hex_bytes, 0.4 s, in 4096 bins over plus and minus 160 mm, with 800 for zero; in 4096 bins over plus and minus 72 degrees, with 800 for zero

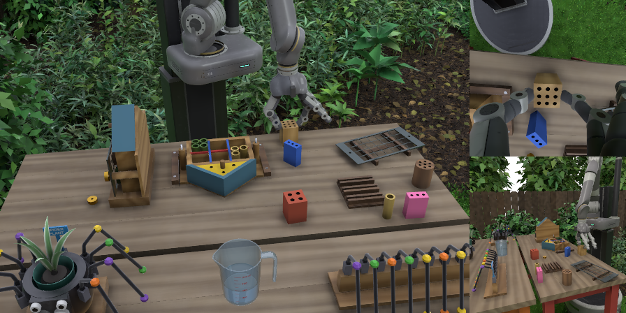R 145 788 1361, 4 100 1, 99 -4 16, 45, tips 0 -36 176, 30 119 162, 0 32 178, -30 120 161. Base. Camera 863, -2 56 83, 100 4 0

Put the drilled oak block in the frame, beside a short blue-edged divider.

7C27746BE7FE80180BCE18008227F28007858538007EE7FC80077A854800800800
